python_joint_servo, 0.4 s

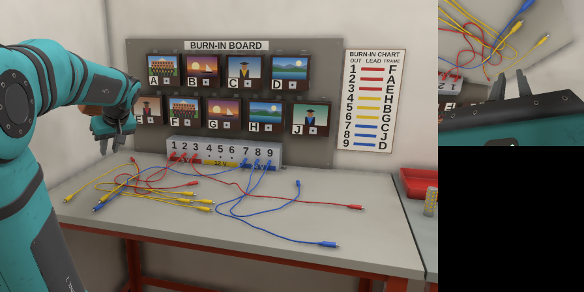R joints -23 -22 124 25 53 -49, 454 254 948, 26 49 -83, -88 47 0, 24. Camera -325 -465 1277, 86 41 -30, 43 -90 -1
arm.servo_j([-0.410, -0.384, 2.170, 0.441, 0.926, -0.862])
arm.gripper.move(0.024)

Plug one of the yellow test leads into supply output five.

arm.servo_j([-0.330, -0.318, 2.145, 0.628, 1.178, -1.446])
